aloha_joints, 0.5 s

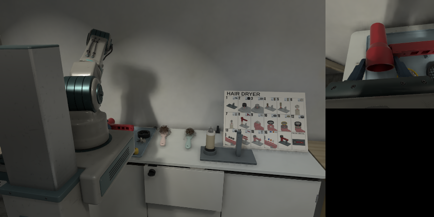R joints -13 62 19 122 31 -60 -16, 554 199 53, 77 2 -64, 2 -100 -1, 65. Torso joints 585. Base. Camera -568 -400 557, 93 20 -31, 21 -98 -2
[-0.232, 1.077, 0.330, 2.129, 0.544, -1.039, -0.286, 0.59, 0.585, 0.000, 0.000, 0.000]

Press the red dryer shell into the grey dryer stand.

[-0.144, 0.740, 0.342, 2.252, 0.702, -0.681, -0.443, 0.49, 0.585, 0.000, 0.000, 0.000]
